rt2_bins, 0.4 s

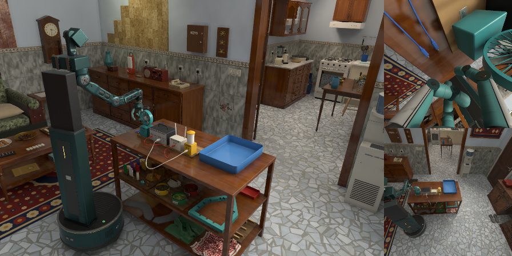R 513 -186 127, -53 -15 -84, -80 -23 55, 35, tips 0 30 106, 20 12 152, -20 12 153. Base. Camera -1513 -1457 1040, 87 32 -39, 36 -93 3

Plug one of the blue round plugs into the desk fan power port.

0 140 107 127 131 114 64 195 128 128 128 128 128 128 128 128 128 128 128 128
